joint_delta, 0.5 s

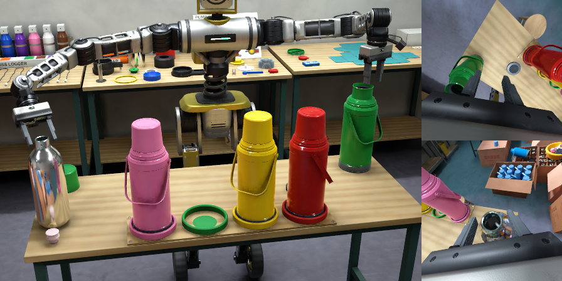R joints 76 78 -88 42 -31 60 -79, 495 -627 302, 72 32 -62, 41 -91 0, 64. L joints 106 72 -89 82 -87 107 -145, 430 470 411, 0 0 -100, 42 -91 0, 46. Torso joints 466. Base. Camera 2063 -329 973, -90 13 -41, 15 99 -1

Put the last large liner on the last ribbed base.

R491498501496509498492469 L500499500500500500501500 B500500500
